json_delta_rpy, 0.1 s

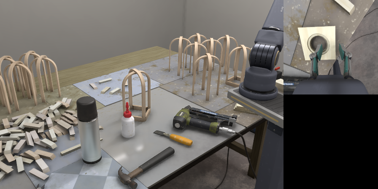R 348 -325 67, 19 -22 -96, -75 -66 0, 50. Camera -546 820 736, 80 -42 -44, -47 -88 -1

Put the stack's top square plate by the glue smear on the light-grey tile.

{"arm": {"position": {"x": -0.5, "y": -0.7, "z": -7.1}}}
